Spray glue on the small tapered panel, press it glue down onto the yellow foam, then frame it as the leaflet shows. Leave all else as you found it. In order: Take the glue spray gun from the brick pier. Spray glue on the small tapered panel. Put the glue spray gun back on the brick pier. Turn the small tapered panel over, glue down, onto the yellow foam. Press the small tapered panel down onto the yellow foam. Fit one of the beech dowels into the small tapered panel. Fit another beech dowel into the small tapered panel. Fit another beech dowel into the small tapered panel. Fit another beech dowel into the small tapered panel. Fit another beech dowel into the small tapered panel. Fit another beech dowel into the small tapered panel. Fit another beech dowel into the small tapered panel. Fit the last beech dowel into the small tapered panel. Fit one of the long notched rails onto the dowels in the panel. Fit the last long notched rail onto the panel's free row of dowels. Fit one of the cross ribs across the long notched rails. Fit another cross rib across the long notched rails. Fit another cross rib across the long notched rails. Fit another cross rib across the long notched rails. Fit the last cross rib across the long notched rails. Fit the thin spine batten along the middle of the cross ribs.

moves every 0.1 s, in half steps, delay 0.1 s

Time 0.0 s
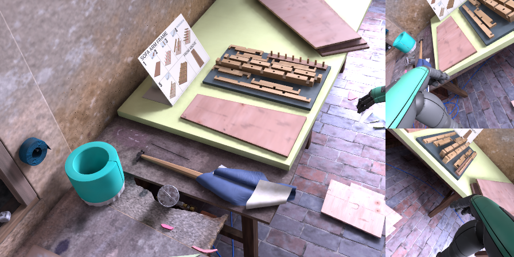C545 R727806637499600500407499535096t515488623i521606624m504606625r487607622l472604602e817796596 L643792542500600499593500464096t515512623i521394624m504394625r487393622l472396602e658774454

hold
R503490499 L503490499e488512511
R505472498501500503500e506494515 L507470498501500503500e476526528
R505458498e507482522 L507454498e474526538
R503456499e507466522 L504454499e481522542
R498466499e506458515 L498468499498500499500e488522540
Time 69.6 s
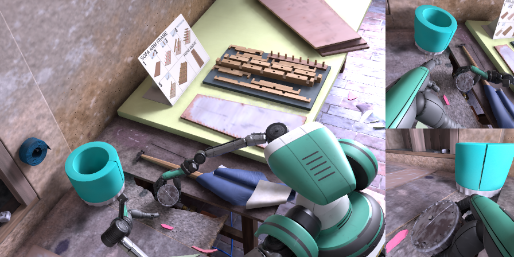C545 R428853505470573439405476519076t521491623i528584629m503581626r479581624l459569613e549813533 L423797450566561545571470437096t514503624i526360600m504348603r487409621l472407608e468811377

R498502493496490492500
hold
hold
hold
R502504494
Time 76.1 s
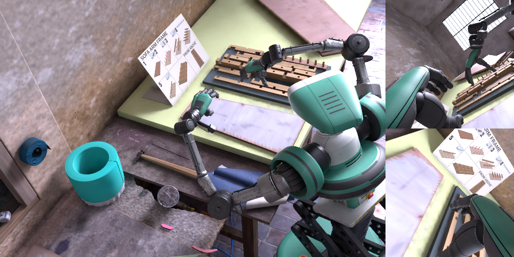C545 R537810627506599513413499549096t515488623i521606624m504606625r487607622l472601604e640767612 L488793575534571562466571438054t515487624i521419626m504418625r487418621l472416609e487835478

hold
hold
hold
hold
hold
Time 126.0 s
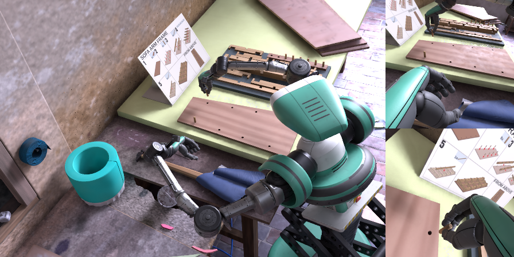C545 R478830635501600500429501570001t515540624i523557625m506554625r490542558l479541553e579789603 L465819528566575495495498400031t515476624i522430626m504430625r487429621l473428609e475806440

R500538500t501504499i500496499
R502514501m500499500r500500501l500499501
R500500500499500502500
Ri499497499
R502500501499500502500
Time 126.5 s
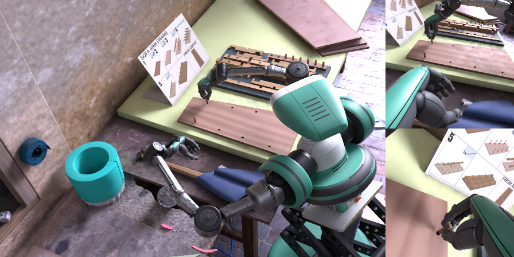C545 R478835635500600500429500570001t515539624i524556625m506554625r490542559l479540554e579791604 L465819528566575495495498400031t515476624i522430626m504430625r487429621l473428609e475806440

R506504500498500512500
R510510501497500520500
R508512501497500516500
R503512499497500508500
R499508497
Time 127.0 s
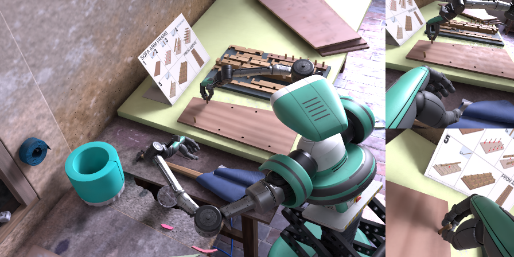C545 R479838636489599499429493570001t515539624i524557625m506554625r490542559l479540554e586792608 L465819528566575495495498400031t515476624i522430626m504430625r487429621l473428609e475806440

hold
hold
hold
R502504501
R500508500
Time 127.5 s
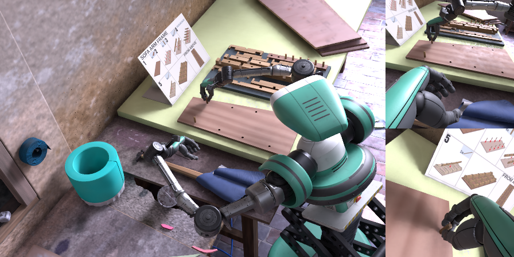C545 R479839636489599499429493570001t515539624i524557625m506554625r490542559l479540554e586793608 L465819528566575495495498400031t515476624i522430626m504430625r487429621l473428609e475806440

R500508500
hold
hold
hold
Rt500502499i500498499
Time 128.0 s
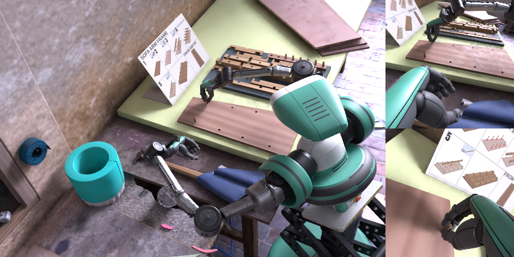C545 R479840636489599499429493570001t515539624i524557625m506554625r490542559l479540554e586793609 L465819528566575495495498400031t515476624i522430626m504430625r487429621l473428609e475806440

Rt499500500i500499500m500499500
Rt500499500i500501500m500501500
Rt500498500i500502500m500502500
Rt500498500i500503500m500503500
Rt500497500i500503500m500504500
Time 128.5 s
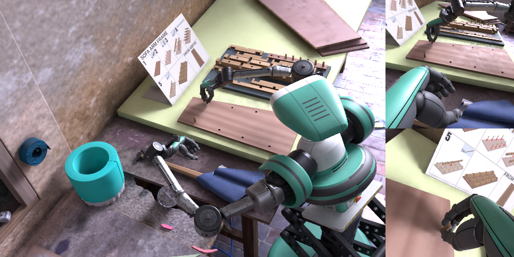C545 R479840636489599499429493570005t515537624i524559625m506555625r490542559l479540554e586793609 L465819528566575495495498400031t515476624i522430626m504430625r487429621l473428609e475806440

Rt500492500i500508500m500510500r500500502l500500502
Rt500490500i500509500m500512500r500499505l501498503
Rt500491500
Rr500498503l501499503
Rr500500502l500500502
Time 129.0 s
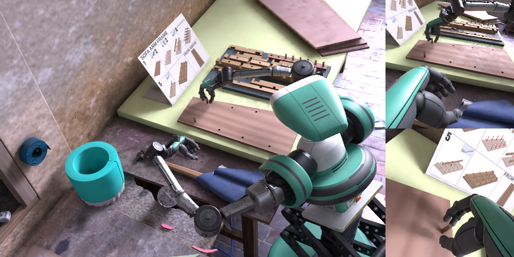C545 R479840636489599499429493570027t515526624i524568626m506568625r490541564l479538557e586793609 L465819528566575495495498400031t515476624i522430626m504430625r487429621l473428609e475806440

Ri499500500r500500502
Rl500500501
hold
R503488499e501486498
R502468501l500501501
R504442501
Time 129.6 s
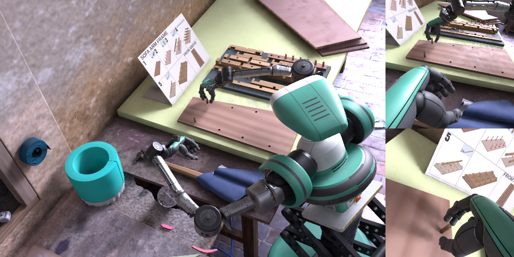C545 R479837636489599499429493570028t515525624i523568626m506568625r490541566l479539559e586791608 L465819528566575495495498400031t515476624i522430626m504430625r487429621l473428609e475806440

R512422508501502498500
R536426525501506498500
R570452547501510498500
R599480564499514497500e579484534
R609492569499516497500e588490532
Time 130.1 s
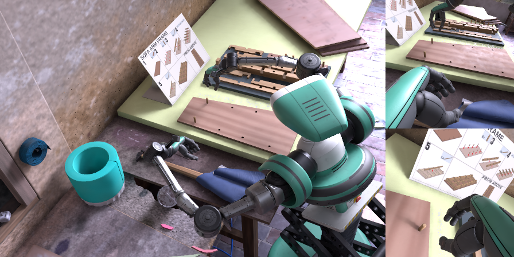C545 R492823644490600500434494575028t515525624i523568626m506568625r490541566l479539560e596786612 L465819528566575495495498400031t515476624i522430626m504430625r487429621l473428609e475806440

R607496569499514497500e590498527
R607498569499514496500e584502520
R609498569498516495500e580504515
R607496569499516496500e577506510
R607498569499514496500e572508506
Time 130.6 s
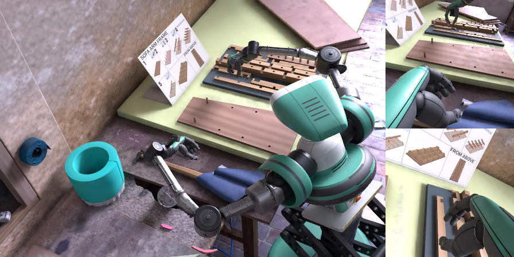C545 R520822662493600500445496583028t515525624i523568626m506568625r490541566l479539560e619786617 L465818528566575495495498400031t515476624i522430626m504430625r487429621l473428609e475806440

R607498569499514496500e569510503
R607496571499516497500e564504499
R609498571499516496500
R609494569499516496500
R607496569499516496500
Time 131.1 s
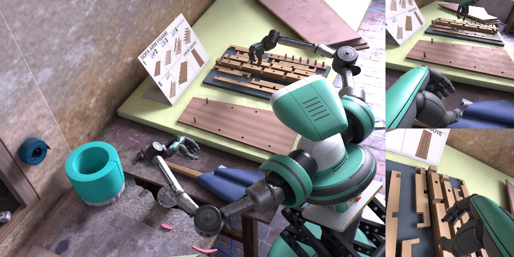C545 R549822680496600500457498590028t515525624i523568626m506568625r490541566l479539560e635788617 L465819528566575495495498400031t515476624i522430626m504430625r487429621l473428609e475806440

R607498569499514497500
R607498569499514497500e538506494
R607500569499516496500e528502493
R606500568499516496500e521504495
R591516557499512496500e516510497
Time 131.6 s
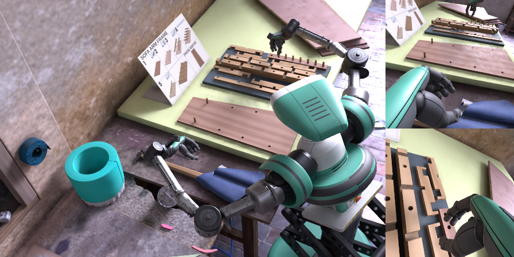C545 R577822698498600499469500595028t515525624i523568626m506568625r490541566l479539560e644790615 L465819528566575495495498400031t515476624i522430626m504430625r487429621l473428609e475806440

R559540537501508498500
R530544519
R509526505
hold
hold
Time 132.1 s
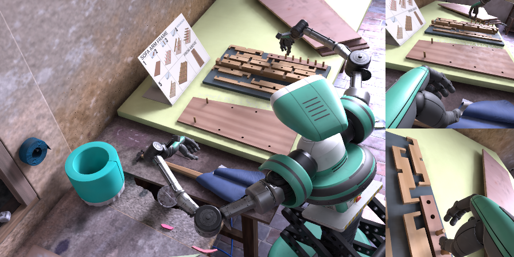C545 R586829703499600499473500596028t515525624i523568626m506568625r490541566l479539560e646793615 L465819528566575495495498400031t515476624i522430626m504430625r487429621l473428609e475806440

hold
R502512501t500505500i500495500m500495500
R503526499
R503534499t500505500i500494500m500495500
R501530498t500504500i500494500m500495500
